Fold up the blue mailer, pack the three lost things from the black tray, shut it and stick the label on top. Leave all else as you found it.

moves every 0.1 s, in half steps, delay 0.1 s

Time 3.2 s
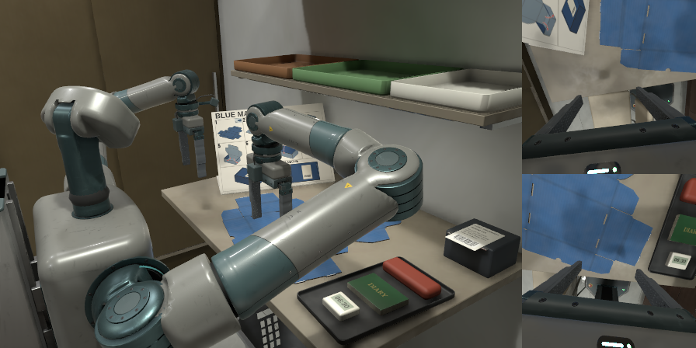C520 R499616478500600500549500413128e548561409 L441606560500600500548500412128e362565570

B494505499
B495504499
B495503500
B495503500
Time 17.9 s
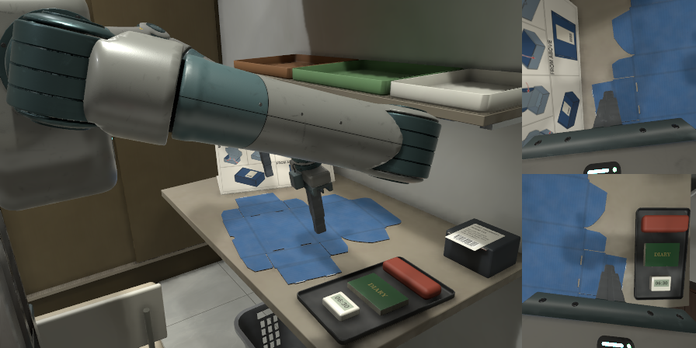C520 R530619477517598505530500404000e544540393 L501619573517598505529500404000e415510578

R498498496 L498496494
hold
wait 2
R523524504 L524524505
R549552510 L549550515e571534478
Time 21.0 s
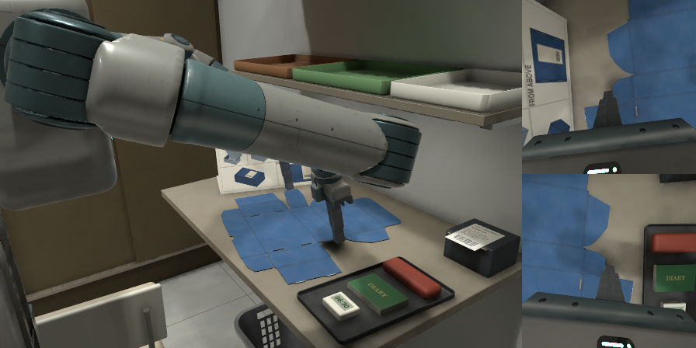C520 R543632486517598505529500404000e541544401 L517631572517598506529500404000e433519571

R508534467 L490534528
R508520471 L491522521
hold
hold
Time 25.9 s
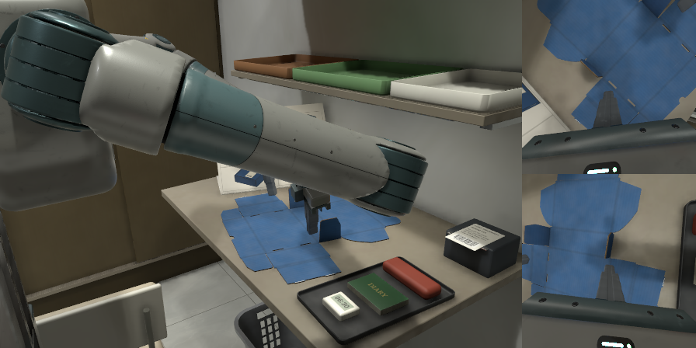C520 R525630498504594534530531410000e539554393 L499629554517598490457498410000e416518577

R462512571516498513500 L422504424509548507500
R467510572516498513500e474522543 L423504421509548507500e498492501
R467510572516496513500 L423504421509548507500e506490500
R469508573516498513500 L425504420509548507500
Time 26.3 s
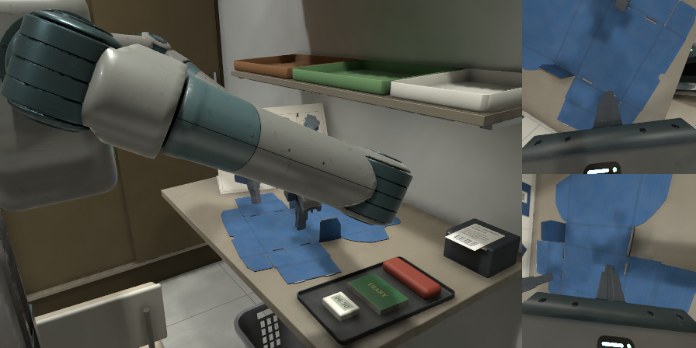C520 R519632508497591541528540413000e536557398 L488630544511599491437500422000e414517578

R469510573516498513500 L425508420510548509500
R469510573516498513500 L426510420510548509500
R471510566513498512500e466518544 L431518420509548507500e518530491
R473508561513498510500e467514541 L435524419509548507500e521542489
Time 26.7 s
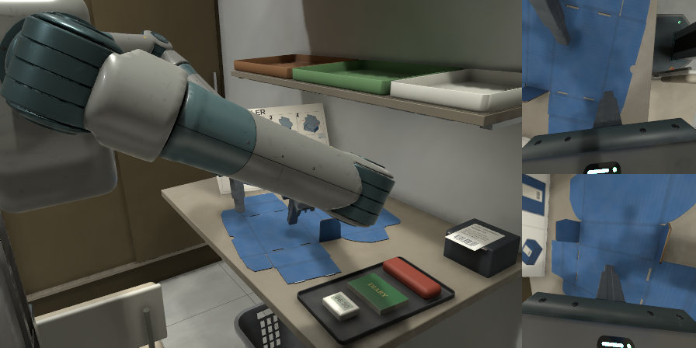C520 R514634520490587548526549417000e531561404 L476631531505600495419501442000e416517578

R476506553512498508500e472512537 L441528423509546507500
R479508543509498507500 L450528430507542506500
R488504529507500506500 L467520451506528504500
L482510471
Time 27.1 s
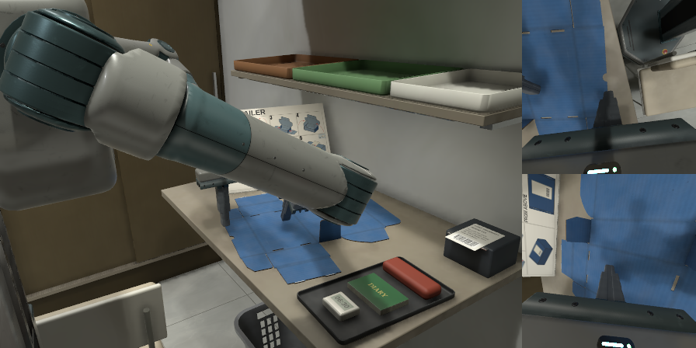C520 R510636530485583553524556420000e527564410 L466636519501600499406501465000e420523576

R497498503503500501500
hold
hold
hold
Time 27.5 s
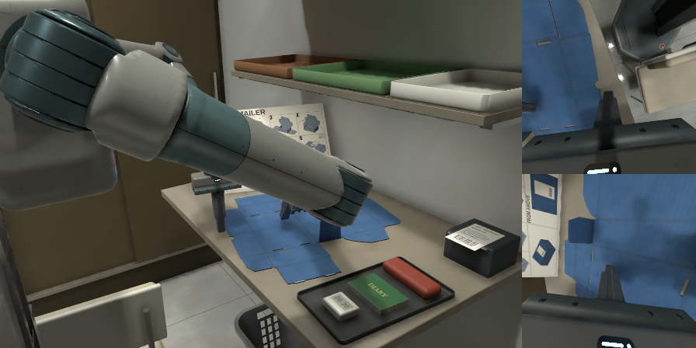C520 R510636532483582555523557421000e526564411 L464637516500600501404500471000e422525575

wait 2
L499500498
R498496494
L499500498
hold
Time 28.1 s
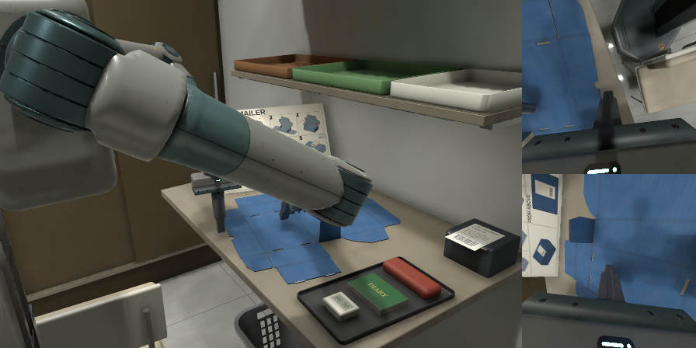C520 R510636532484582555524557422000e526564411 L464637516500600500404500471000e422525575

hold
R499510498 L501510497
R500520500 L502520499
R498528501 L504524500
R498526501 L507520501
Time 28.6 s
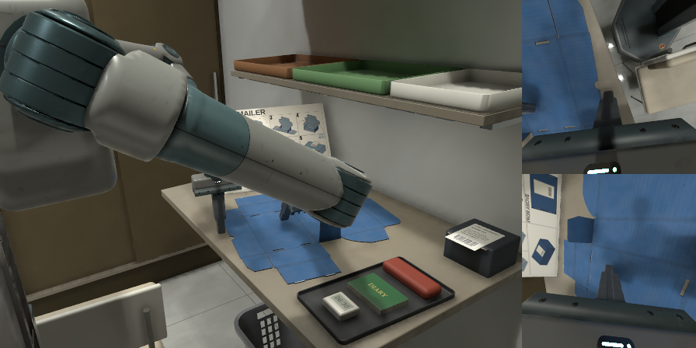C520 R510637532484582555524557422000e525565411 L464639516500600500404500471000e423526574

R499522498 L512512502
R500522496 L514506503500500500500
L515502505
L517502504
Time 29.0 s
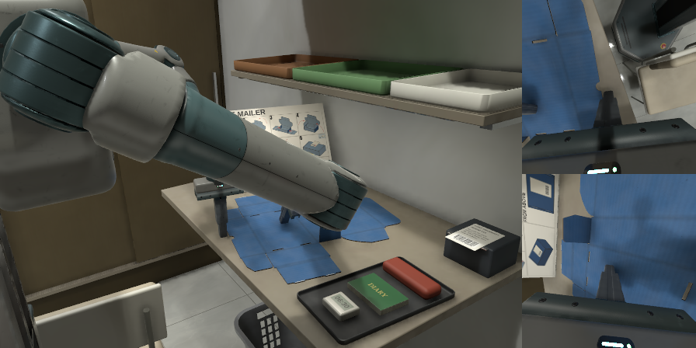C520 R510640533483581556524558422000e524566412 L466641516500600500404500471000e424527574

L515498505
L512492502
L509486501
L510478503
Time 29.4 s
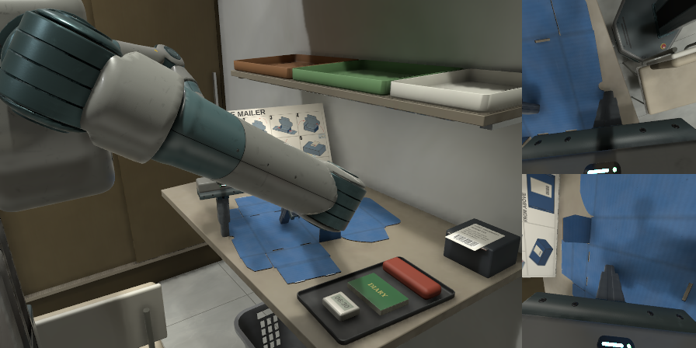C520 R510640532483581556524558422000e524567412 L467641517499600500404499471000e424527573

L512474502
L514468503
L517464504
L519460505
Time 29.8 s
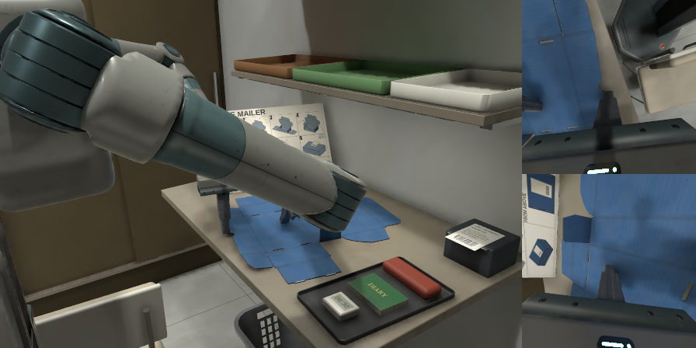C520 R510640533483581556524558422000e524567412 L468638517499600500404499471000e424524574

L526458507498500496500
L531458507496500495500
L536458509491500495500
L541462509488500492500
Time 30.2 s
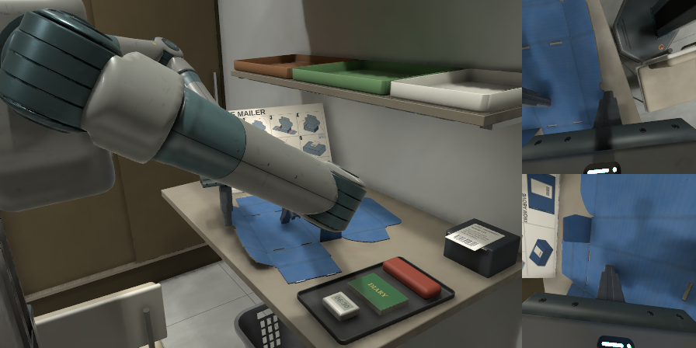C520 R510640533484581556524558422000e524567412 L470633518499600499404498471000e424521574

L546466512488500486500e478476509
L546472514490500480500
L551476514493500473500
L551484514496498469500
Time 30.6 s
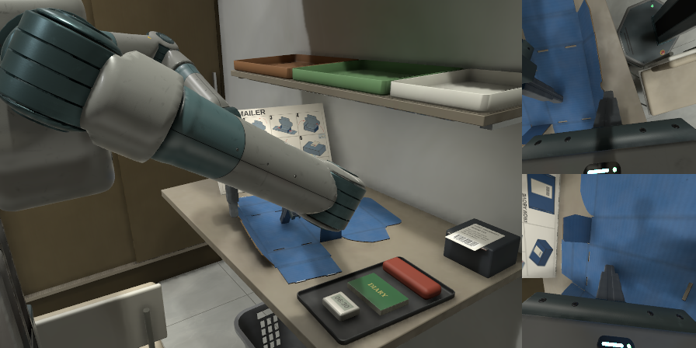C520 R510640533484581556524558422000e524566412 L475627519503600492404501471000e421517576

L552490516497498467500
L552494516498498468500
L554502515499498472500
L554508517502498478500
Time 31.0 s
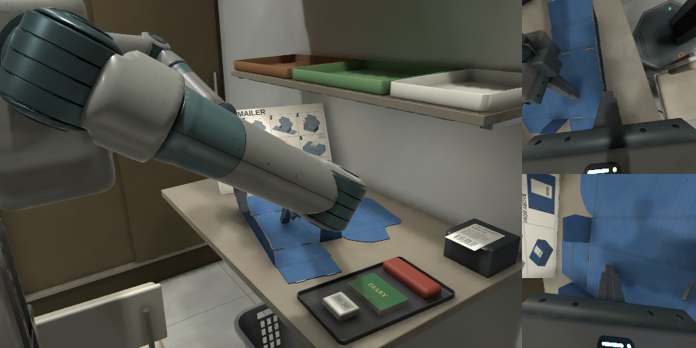C520 R510640533484581556524559422000e524566412 L483625522519598490406516470000e414518578

L552518516
L546528514503500490500
L537538511
L525544507
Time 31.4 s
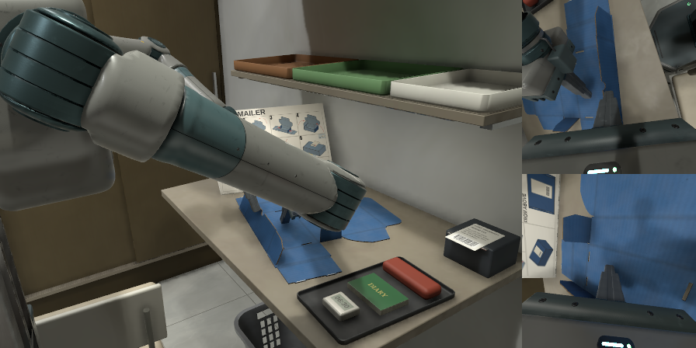C520 R510640533484581556524559422000e524566412 L491627524529595490408525470000e414521578

L517544504
L510538503
L503532501
hold
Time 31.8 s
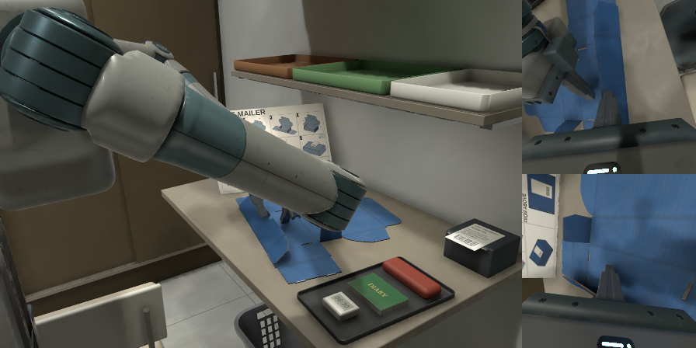C520 R510640533484581556524559422000e524566412 L495632525531595491408527470000e417524576

hold
hold
hold
hold
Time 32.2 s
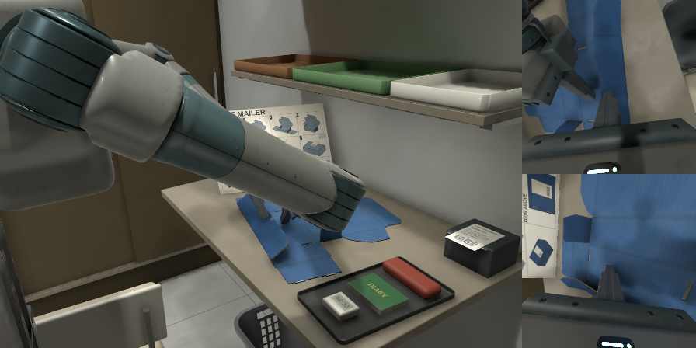C520 R510640533484581556524559423000e524567412 L496633526532595491409528470000e417525576

L475498491502498506500
L453478485507498508500e495484504
L428470477510498515500e498474505
L411478471513498523500
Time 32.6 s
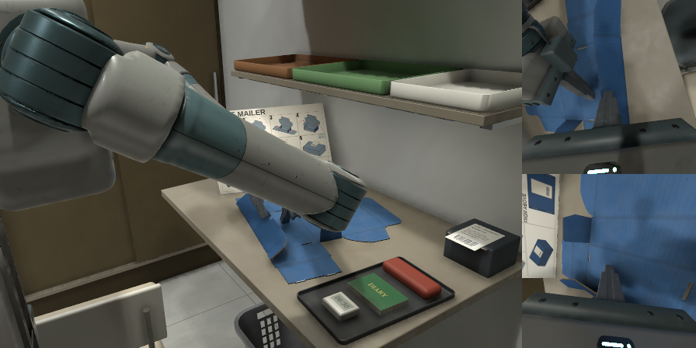C520 R510640533484581556524559422000e524567412 L494631525531595493409528471000e416525576

L408492470514498529500
L403510474512498536500
L413516503508494531500
L426514541503492524500
